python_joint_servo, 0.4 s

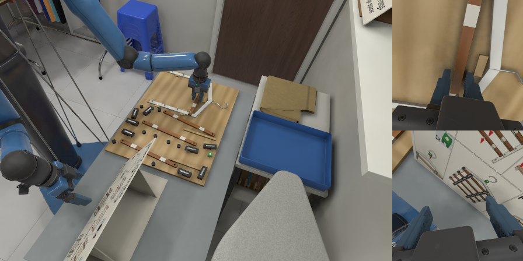R joints 30 -13 134 26 -111 -68, 366 -275 136, 33 29 -90, 75 -66 6, 94. L joints 18 22 78 0 -100 72, 546 367 37, -1 0 -100, 100 0 -1, 26. Torso joints 670. Base. Camera 770 -510 920, -14 60 -78, 94 33 8
right.servo_j([0.529, -0.221, 2.345, 0.460, -1.936, -1.186])
right.gripper.move(0.094)
left.servo_j([0.313, 0.389, 1.356, -0.002, -1.750, 1.258])
left.gripper.move(0.026)
torso.move(0.670)
base.move(0.000, 0.000, 0.000)

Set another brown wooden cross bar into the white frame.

left.servo_j([0.265, 0.384, 1.460, -0.004, -1.848, 1.041])
